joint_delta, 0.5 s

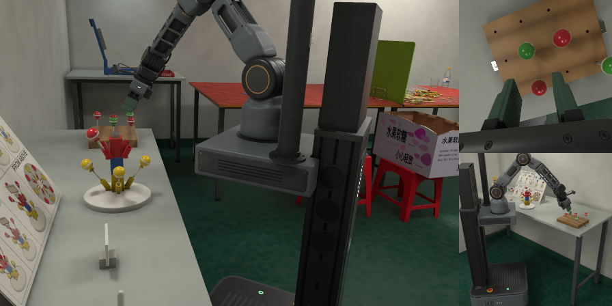R joints 12 34 103 42 29 103, 585 -51 129, 40 24 -89, 51 -86 -1, 41. Torso joints 515. Base. Camera -281 1031 394, 38 -88 -30, -91 -41 5

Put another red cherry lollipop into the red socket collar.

R500518498520487476500 B500500500
